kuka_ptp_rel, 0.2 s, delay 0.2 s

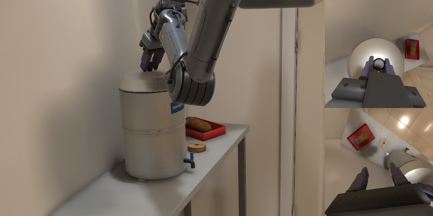R joints 108 59 -116 111 -77 5 98, 443 -340 1102, 0 0 -100, -66 75 0, 62. L joints 19 -1 -52 106 -4 -86 29, 452 -125 1057, 50 -28 -82, -49 -87 0, 31. Torso joints 558. Base. Camera -231 1176 1323, 43 -86 -27, -90 -43 -6

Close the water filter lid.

L: PTP_REL {A1 -0.04, A2 0.05, A3 0.03, A4 -0.03, A5 -0.01, A6 0.08, A7 -0.03}
L: GRIP(0.2)
